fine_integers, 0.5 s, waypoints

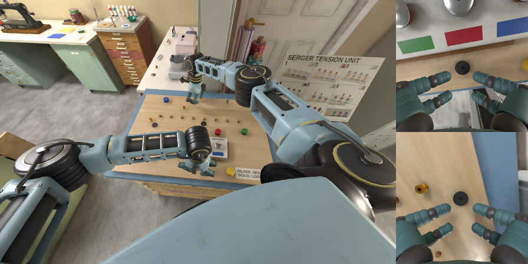R 631 -278 34, 0 0 -100, 62 -79 0, 31, tips 19 -24 109, 19 24 110, -19 24 109, -19 -23 109. L 275 -110 35, 1 0 -100, -67 -74 -1, 31, tips 19 23 109, 19 -24 109, -19 -24 109, -19 24 109. Base. Head -27 56. Camera 118 -33 562, 50 -25 -83, -45 -89 0
63091,-27832,3432,29669,10252,5,3118,1858,-2368,10939,1857,2370,10965,-1857,2360,10905,-1857,-2294,10869,27452,-11019,3514,-29280,11276,-89,3063,1857,2328,10939,1857,-2355,10929,-1857,-2353,10898,-1857,2356,10899,0,0,0,-4635,9760

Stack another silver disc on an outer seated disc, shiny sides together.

62950,-27763,3415,29667,10252,4,3107,1858,-2324,10929,1857,2376,10956,-1857,2366,10895,-1857,-2294,10890,27273,-11027,637,-29276,11274,-90,3109,1857,2332,10933,1857,-2402,10919,-1857,-2360,10888,-1857,2364,10889,4,0,0,-4631,9760
